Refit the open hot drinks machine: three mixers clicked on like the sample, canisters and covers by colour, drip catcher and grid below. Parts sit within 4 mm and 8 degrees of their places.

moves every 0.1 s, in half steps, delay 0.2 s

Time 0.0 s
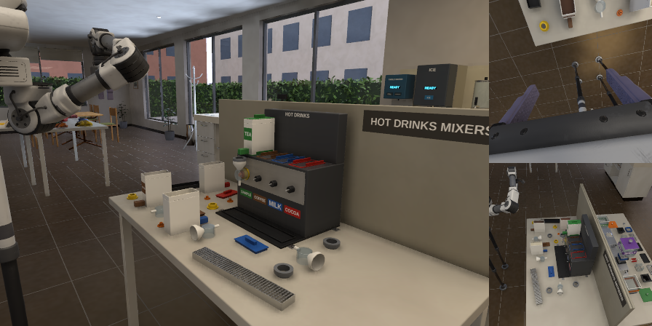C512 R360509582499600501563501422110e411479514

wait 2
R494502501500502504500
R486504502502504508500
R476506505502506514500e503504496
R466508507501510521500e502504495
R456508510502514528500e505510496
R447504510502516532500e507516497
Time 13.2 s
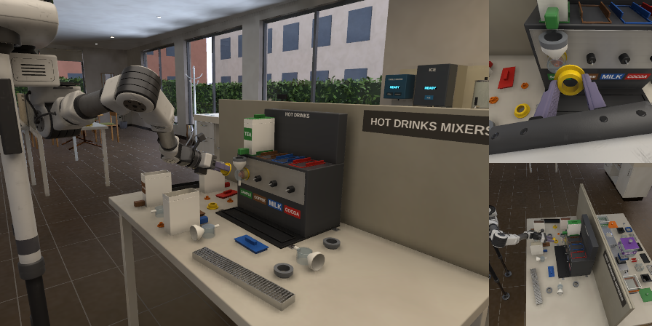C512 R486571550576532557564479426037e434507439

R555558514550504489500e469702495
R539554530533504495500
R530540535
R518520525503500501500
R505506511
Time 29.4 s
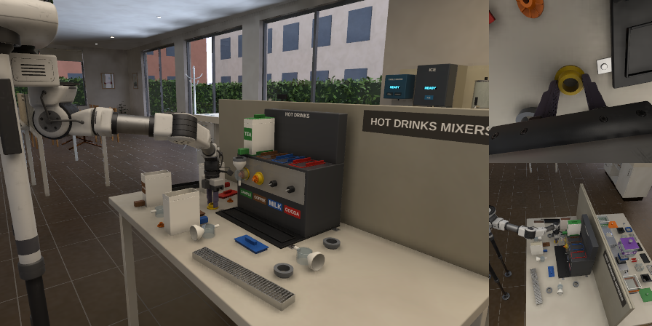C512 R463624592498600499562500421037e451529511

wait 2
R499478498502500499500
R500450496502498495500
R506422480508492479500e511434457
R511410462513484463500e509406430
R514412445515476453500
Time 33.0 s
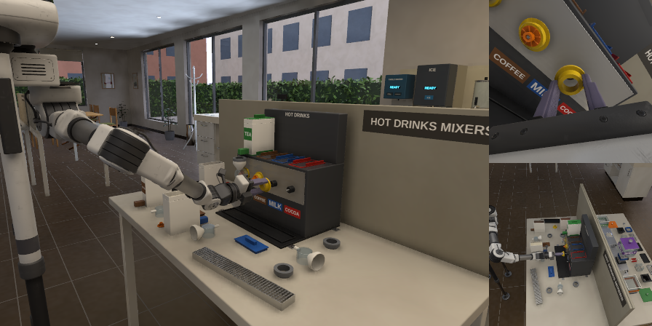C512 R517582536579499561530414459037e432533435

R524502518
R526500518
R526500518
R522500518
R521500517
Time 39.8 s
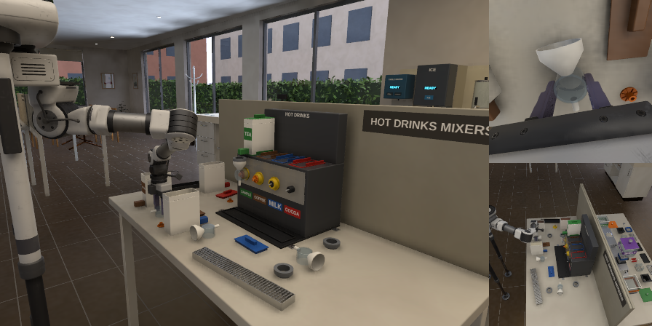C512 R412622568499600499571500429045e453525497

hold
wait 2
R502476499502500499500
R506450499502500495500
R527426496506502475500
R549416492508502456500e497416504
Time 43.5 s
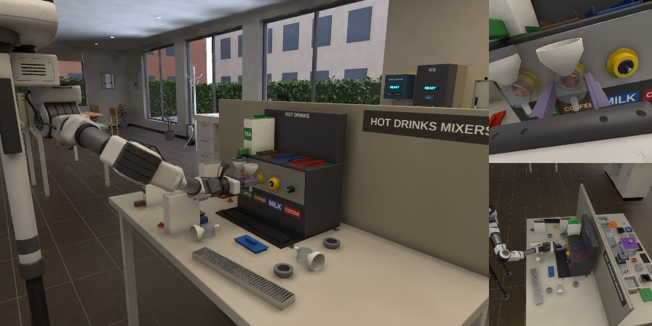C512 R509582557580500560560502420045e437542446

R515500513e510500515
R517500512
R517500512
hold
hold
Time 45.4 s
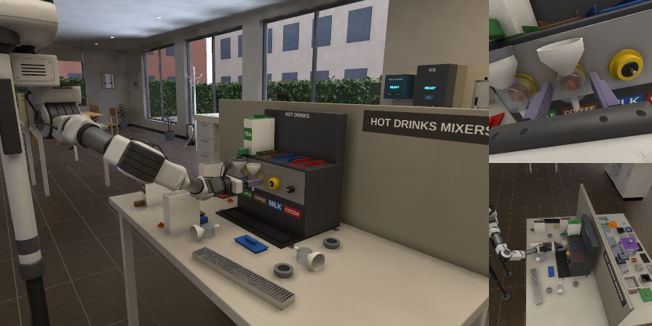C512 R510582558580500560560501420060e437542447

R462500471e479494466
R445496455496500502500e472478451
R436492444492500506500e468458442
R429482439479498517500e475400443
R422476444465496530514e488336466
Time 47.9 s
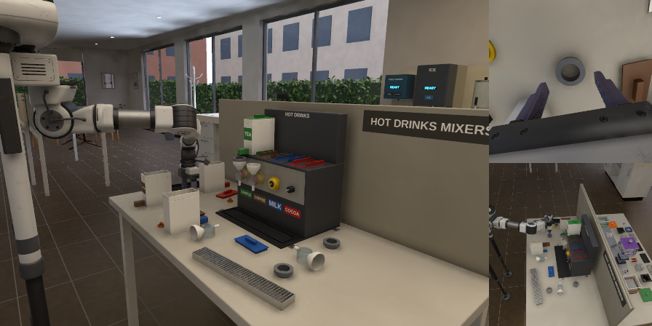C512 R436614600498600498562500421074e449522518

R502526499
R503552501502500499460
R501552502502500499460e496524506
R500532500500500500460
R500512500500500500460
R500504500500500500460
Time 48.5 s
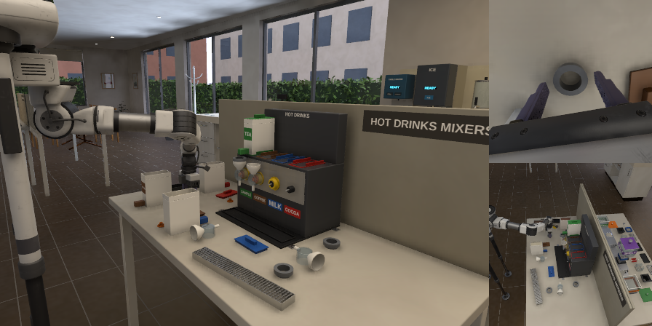C512 R437621600499600499562500421072e449527519

R500502500500500500490
R500502500500500500490
R500502500500500500490
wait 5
R502478499
R505450496
R518420478e513448467
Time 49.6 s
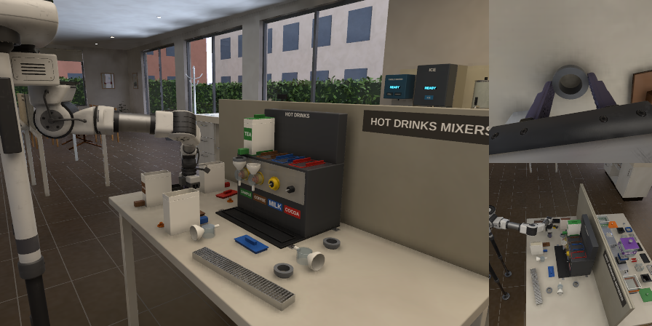C512 R437623600498600499562500421054e449527519

R534402460e514436449
R548396446e513436430
R555400439e509442425
R560406434e503444423
R561410433e498446426
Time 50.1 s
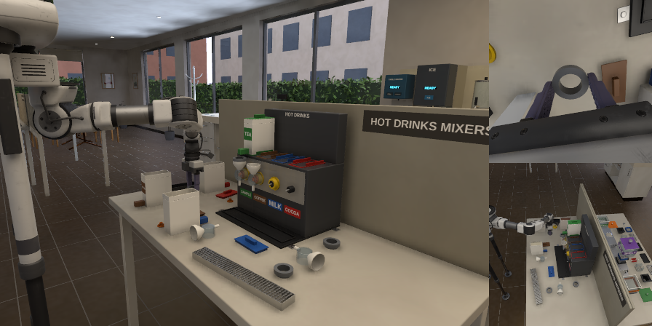C512 R443602592499600499562500421054e452514508

R566410433498502501500
R571412435496502502500
R576416437495502504500
R580420440e489468459
R586426444498502501500e489466472
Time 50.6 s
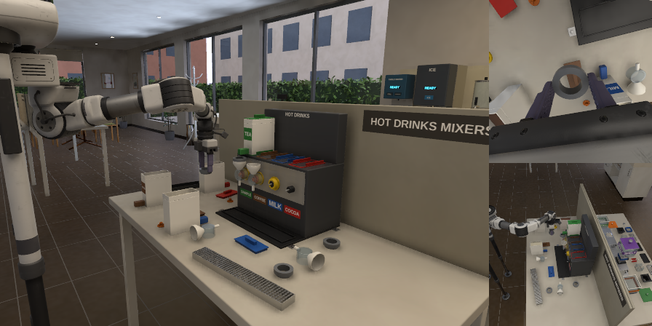C512 R461577575498600498561500421054e451501488

R592430447
R604440453
R610454461501498497500e501500506
R610484470503496496500e506510522
R602510478e508522531
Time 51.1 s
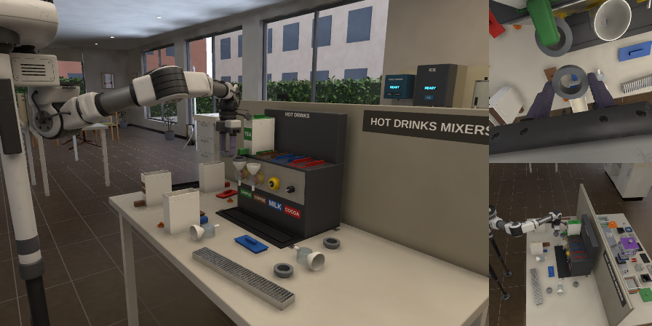C512 R488557559496600497560500420054e449495482

R572534488500498496500
R537542498500500496500
R513532500
hold
hold
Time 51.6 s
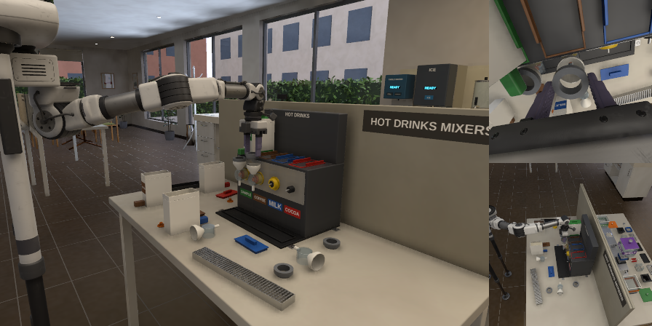C512 R507561555498600499562501421054e451501487

hold
R499512503
R499524503
R498526501
R500518500
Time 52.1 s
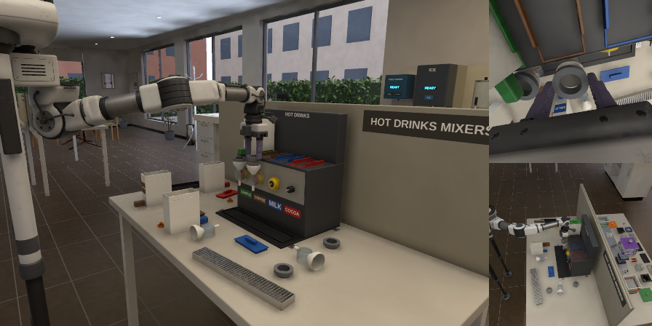C512 R507563556499600499562500421054e451502487

R500512500
R500510500
hold
R500502500
R500502500
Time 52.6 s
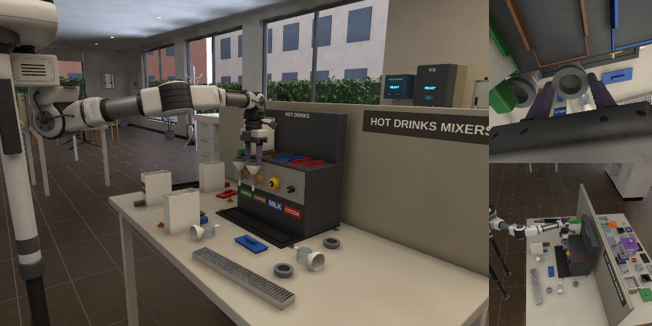C512 R507568556498600499562500421054e452505486

hold
R500502500500500500512
hold
hold
R500500500
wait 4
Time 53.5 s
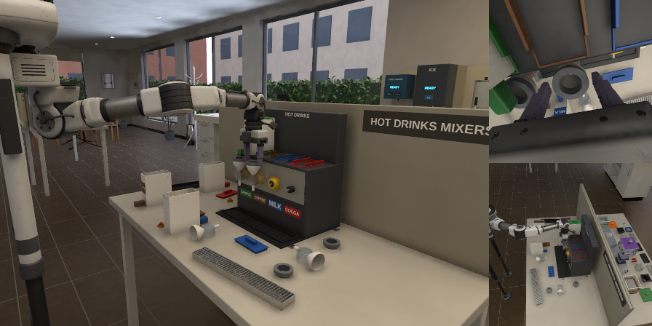C512 R507568556498600499562500421066e452505486

R500474500e497480504
R491452500
R460448504497506495500
R424464507497514488470
R399490526496518486500e483454468
R388518549497518488500e490468498
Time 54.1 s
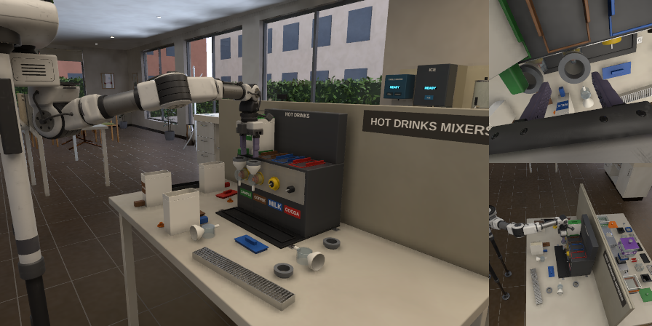C512 R501559556501600498559498419066e450499484

R397542571498516490500e501488535
R418558588499514494500e509510562
R441570599501510497500e513532584
R462578607503508501500e511546599
R483584608502508504500
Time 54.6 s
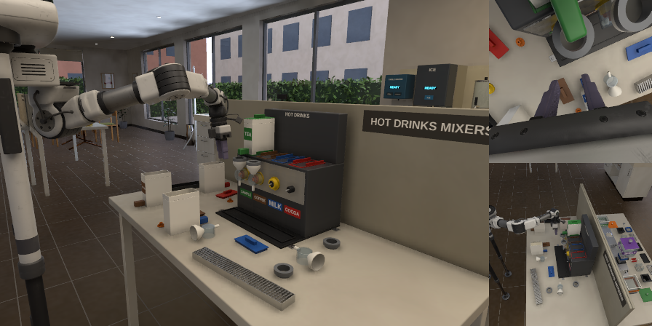C512 R476568573511599494546490412036e449493487

R500586606503508505500
R517592601503506507500
R528596593506504508500e482586602
R538604580507502510500
R539606563505502511500
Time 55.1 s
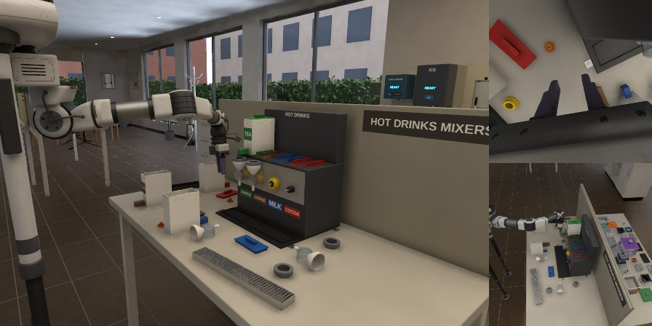C512 R475594603505600496540495408036e448515521

R528592535503500507500e465572570
R516568515504500503500e477544540
R510534502
hold
hold
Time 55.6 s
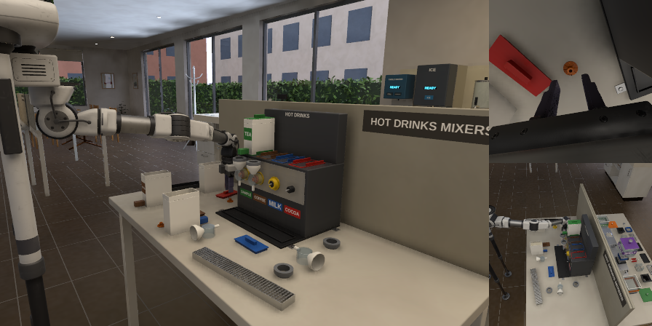C512 R481614612498600499539500408036e441531537

R501500502500500500500
hold
R500500500
R502504499
R503528501
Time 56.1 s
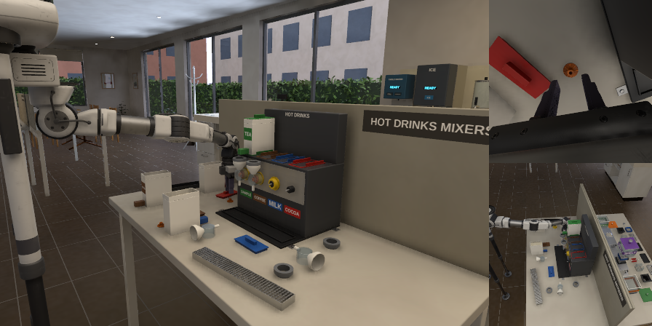C512 R481615613498600499539500408036e440532537

R503552501500500500464
R502550499
R502532499
R500514500
hold
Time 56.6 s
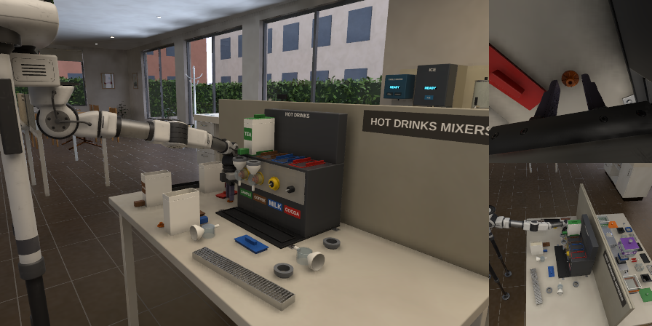C512 R481624613498600499539500408027e437538540

hold
hold
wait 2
R500474500
R499450498501500497500
R498432492507502488500e545440441
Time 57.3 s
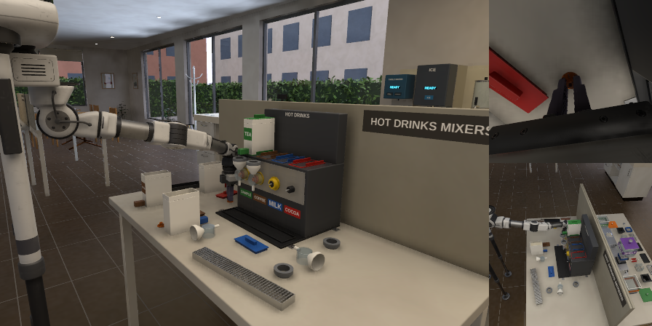C512 R481625613498600499539500408011e437538540

R495430485513504481500e551426416
R492428479516504477500e544424415
R488422470515504471500
R485416459517504465500
R482412442520502462500
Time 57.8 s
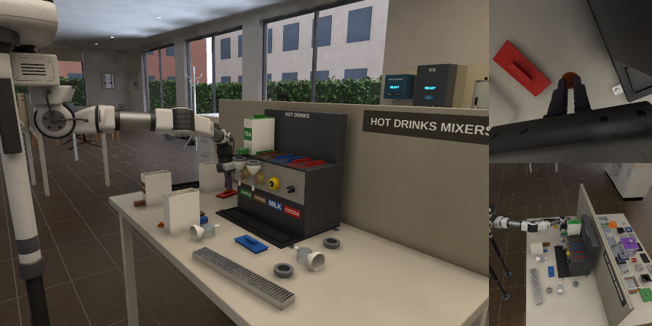C512 R481608610512599507537502407011e447523524

R479410428519502460500e503402399
R479414415517500461500e491406402
R481424405515498462500e490442390
R487434398513498463500e489474379
R495444392514498460500e486502372
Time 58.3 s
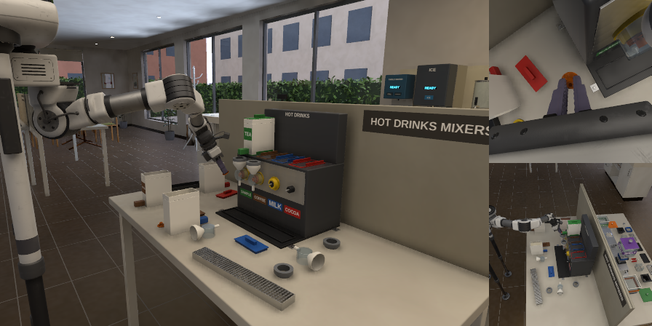C512 R476582590549584524536505407011e450495491

R505456385514496460500e478524360
R513468383514494460500e466526359
R527482383514492460500e454528365
R538496385514492460500e443544361
R553512393517490461500e436570369
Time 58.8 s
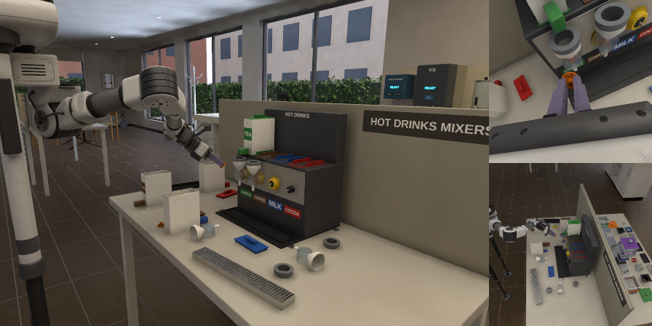C512 R476570563572560535541504409011e445497462

R566524405517486461500e429592383
R578534421519484460500e430616405
R589542440520484462500
R596546465518484467500e452650469
R602546487516486473500e474642506
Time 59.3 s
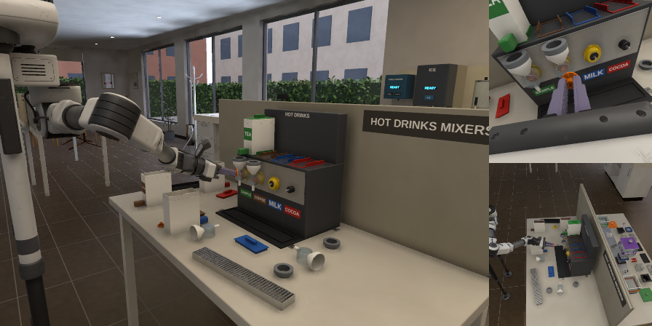C512 R492572537583524550551503414011e428517429

R592536507509490482500e499606531
R569522520505494491500e518558538
R541506521
hold
hold
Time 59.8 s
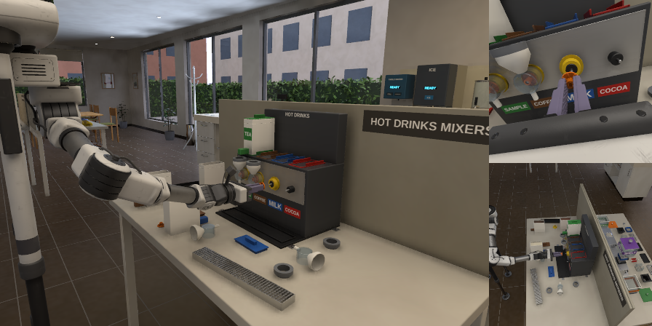C512 R517582535579499561561501421011e423548432

hold
R501498502
hold
hold
R503498501
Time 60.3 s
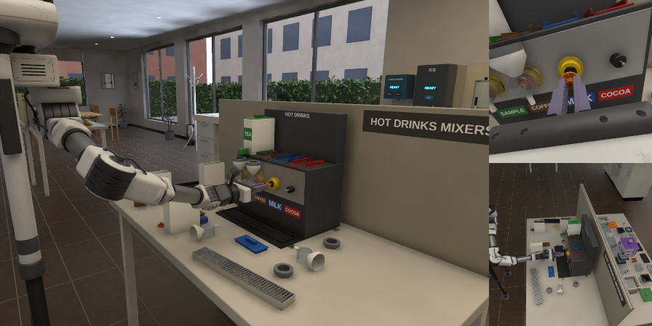C512 R517582536579499561561501421011e424548432

hold
R501498502
hold
hold
R506500504
R513500509
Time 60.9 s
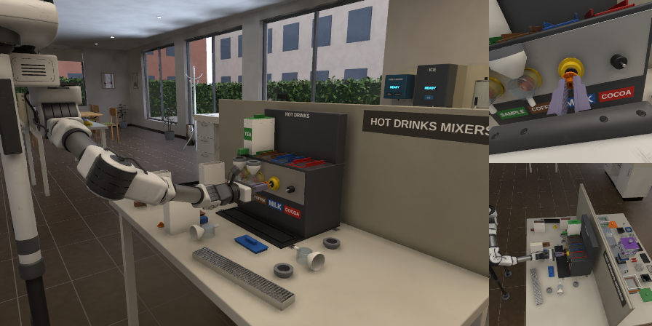C512 R518582536580499561561501420011e424548432

R518500514
R518500516
R519500513
R520500515
R518500516e515500517
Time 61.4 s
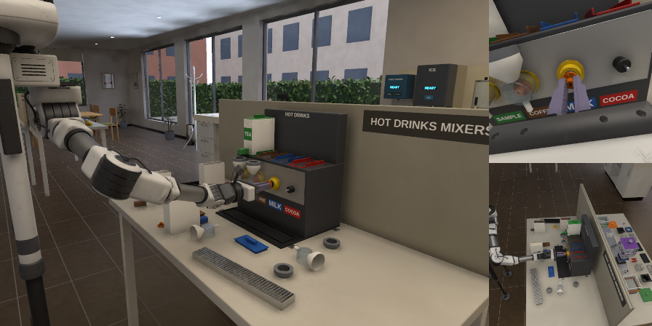C512 R521582539580499561561501420011e426548435

R521498517e519498522
R521498517e516498519
R521498517e515498517
hold
hold
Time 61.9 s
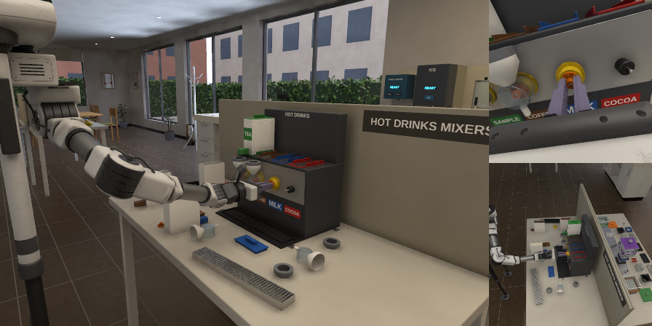C512 R523582540579499561561501421011e428549437

R508498507
R498498501
R497498499
hold
hold
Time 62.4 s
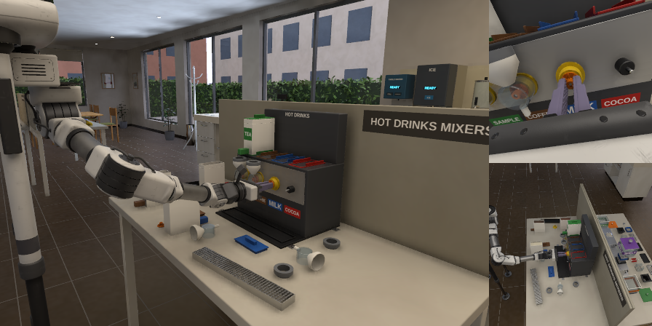C512 R523582540580499560560501420011e428548436

R498498501500500500513
R499498503
hold
hold
hold
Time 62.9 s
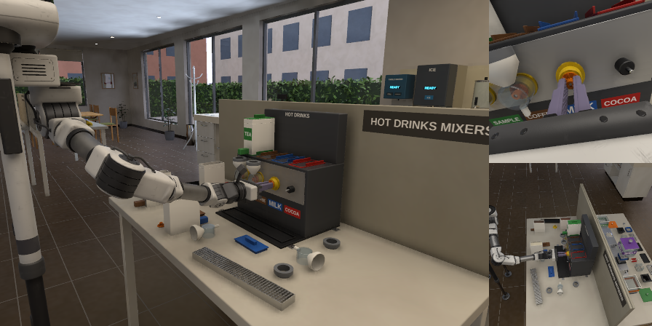C512 R523582540580500560560501420011e428548436

hold
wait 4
R499502498
hold
hold
hold
